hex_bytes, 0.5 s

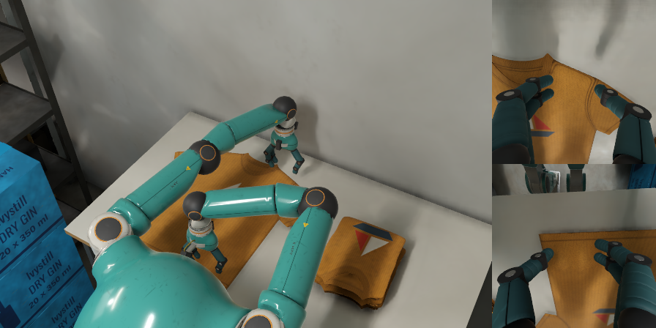R -170 1267 919, 0 100 -1, -85 1 52, 62, tips 0 -40 146, 12 39 147, -12 39 147. L 62 1268 1293, 0 100 0, 85 0 -53, 62, tips 0 40 145, 12 -39 147, -12 -39 147. Camera 1327, -3 70 72, 100 5 0

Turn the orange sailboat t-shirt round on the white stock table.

7E283A97D80080080081B8008008008008008008008008007E17E498480080080080D800800800800800800800800800
